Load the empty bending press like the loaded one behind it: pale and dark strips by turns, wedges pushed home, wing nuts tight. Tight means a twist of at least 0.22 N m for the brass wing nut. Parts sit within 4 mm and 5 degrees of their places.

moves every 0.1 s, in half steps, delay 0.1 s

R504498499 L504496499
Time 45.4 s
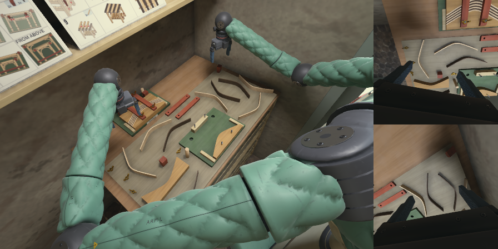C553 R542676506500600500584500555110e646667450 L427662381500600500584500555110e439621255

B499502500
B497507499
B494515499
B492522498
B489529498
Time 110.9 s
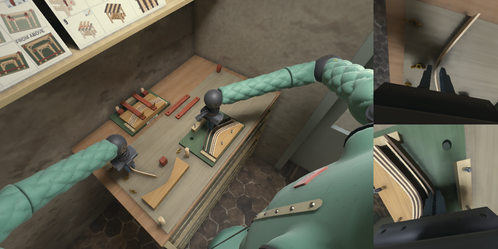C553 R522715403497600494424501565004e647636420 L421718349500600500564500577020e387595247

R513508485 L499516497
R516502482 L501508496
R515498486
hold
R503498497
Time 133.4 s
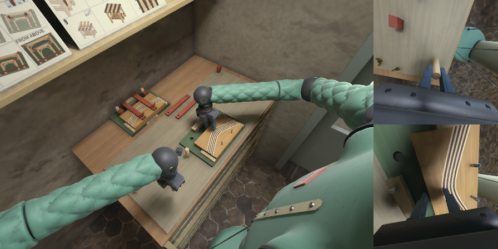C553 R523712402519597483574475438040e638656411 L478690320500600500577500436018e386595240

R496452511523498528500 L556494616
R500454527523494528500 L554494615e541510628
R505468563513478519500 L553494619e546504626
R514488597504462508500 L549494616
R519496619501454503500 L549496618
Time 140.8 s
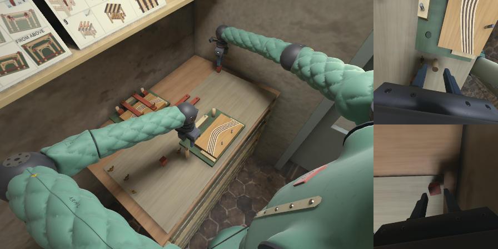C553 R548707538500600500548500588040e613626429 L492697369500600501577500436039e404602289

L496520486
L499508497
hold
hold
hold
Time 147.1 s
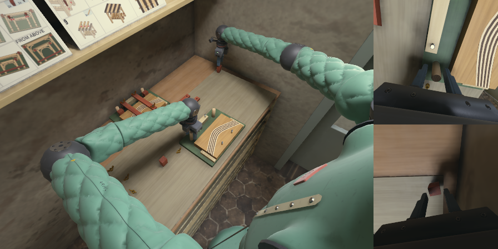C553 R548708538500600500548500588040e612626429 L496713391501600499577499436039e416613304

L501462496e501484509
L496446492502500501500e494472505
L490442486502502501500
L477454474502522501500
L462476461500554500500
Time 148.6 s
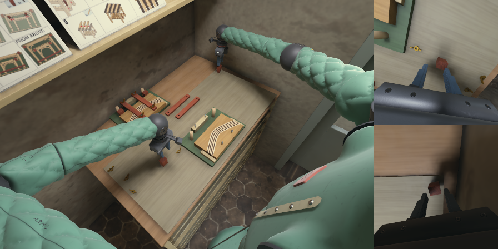C553 R548707538500600500548500588040e612626429 L464701360500600500441501419039e394589272

L483534480
L492522491
L499508496
L501502496
hold
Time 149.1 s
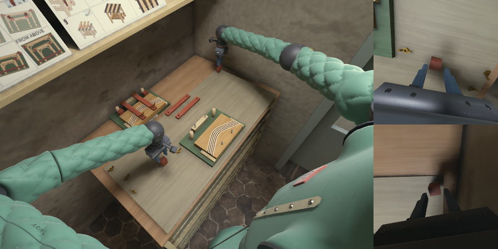C553 R548708538500600500548500588040e612626429 L461707357500600500434500425039e393591269

hold
hold
L503506497499500502510
L503518497497502501500
L503524499
L501524498
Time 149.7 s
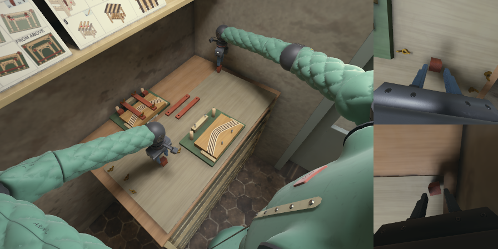C553 R548707538500600500548500588040e612626429 L461709357500600499434499425046e393592270

L501524498
L501522496
L501514496e508514515
L501506498e505506512
Le505504512
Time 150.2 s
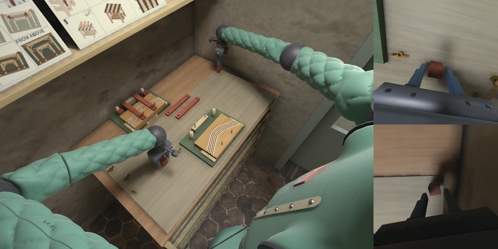C553 R548707538500600500548500588040e612626429 L461716357500600499434499425049e394596271

hold
hold
L499498496
hold
hold
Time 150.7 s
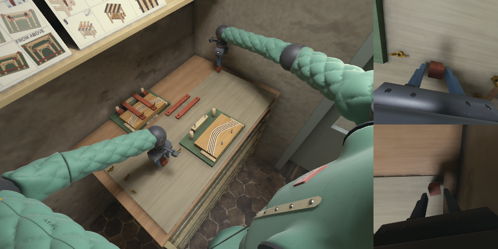C553 R548707538500600500548500588040e612626429 L461716357500600499434499425049e394596272

L501498496502500501460
L501498498502500501460
L501498498500500500460
L501498498500500500467
hold
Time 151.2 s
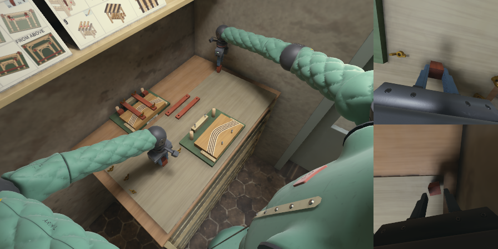C553 R548707538500600500548500588040e612626429 L461716358500600500434499425030e394596272

L499498496
L504482499
L511456506501500498500
L533438523
L563434545e524478564
L583440562500498500500e537482589
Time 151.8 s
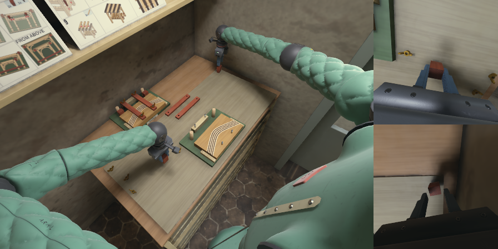C553 R548707538500600500548500588040e612626429 L464709360501600500434501425030e394593273

L591440570
L590440568500498500500
L588440566
L587458563e559500592
L582496559502498501500e561518586
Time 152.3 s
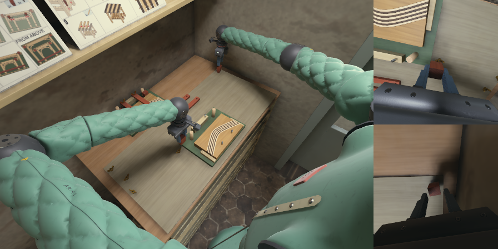C553 R548708538500600500548500588040e612626429 L488694378500600500435500424030e405588295

L563530545e552538567
L535552523501498498500e537552541
L507546504501500498500e518542516
L499528496
L497508495
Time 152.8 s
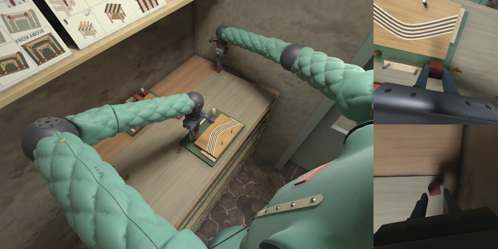C553 R548708538500600500548500588040e612626429 L501701388501600500436500423030e416594308

hold
L501498496
hold
hold
hold
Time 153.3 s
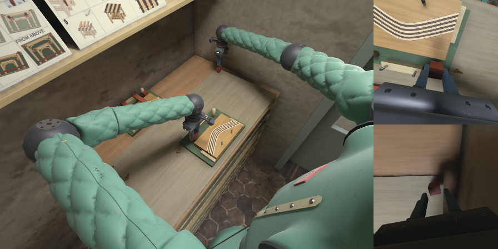C553 R548707538500600500548500588040e613626429 L501702387501600500435501424030e416595308

hold
hold
hold
hold
R498504493500502500510 L503504497
R497514491500504500500 L503512497497500501500
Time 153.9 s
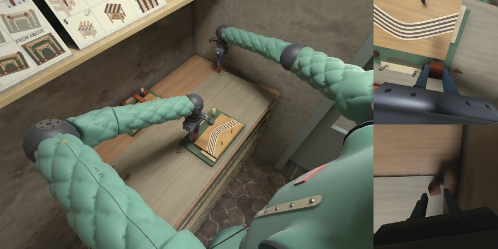C553 R548707538500600500548500588040e613626429 L501702387501600500436501424030e416595308

R497522491 L501520496
R500522494 L501524498
R500520494 L499526497
R500516494502500501500 L499524497
R500510494 L499520496
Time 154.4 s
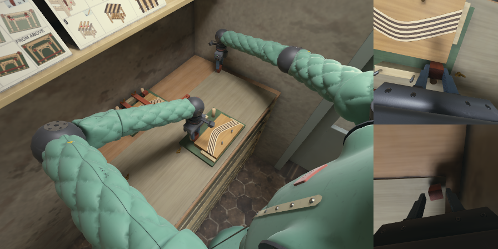C553 R547714537500600499550501587050e610629428 L501708388500600499435499424030e417599309

R502504494 L501516496
L499510497
L499504497
L499504497
hold
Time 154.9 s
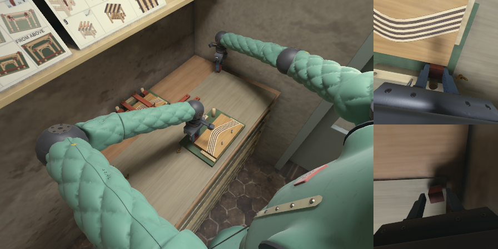C553 R547716537500600500549500587050e609630428 L501712387500600499435500424030e418602309

hold
hold
hold
R498494493
hold
